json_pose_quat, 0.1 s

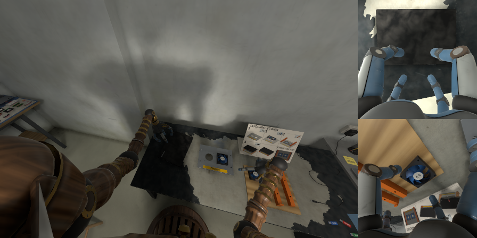R 570 -510 90, 20 -12 -97, 98 8 19, 115, tips 0 -68 179, 140 0 161, 0 67 179, -140 0 161. L 703 286 113, -9 -41 -91, -82 -48 30, 100, tips 0 60 179, 59 0 179, 0 -59 179, -59 0 179. Base. Camera 114 18 1050, 66 16 -73, 23 -97 0
{"right": {"position": [0.570, -0.510, 0.090], "rotation": [0.114, 0.680, 0.724, 0.023], "gripper": 0.115, "thumb": [0.000, -0.068, 0.179], "index": [0.140, 0.000, 0.161], "middle": [0.000, 0.067, 0.179], "ring": [-0.140, 0.000, 0.161]}, "left": {"position": [0.703, 0.286, 0.113], "rotation": [0.208, 0.859, -0.464, 0.061], "gripper": 0.100, "thumb": [0.000, 0.060, 0.179], "index": [0.059, 0.000, 0.179], "middle": [0.000, -0.059, 0.179], "ring": [-0.059, 0.000, 0.179]}, "base": [0.000, 0.000, 0.000]}

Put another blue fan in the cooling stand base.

{"right": {"position": [0.571, -0.509, 0.084], "rotation": [0.100, 0.680, 0.726, 0.011], "gripper": 0.114}, "left": {"position": [0.703, 0.285, 0.113], "index": [0.060, 0.000, 0.179], "middle": [0.000, -0.060, 0.179], "ring": [-0.060, 0.000, 0.179]}}
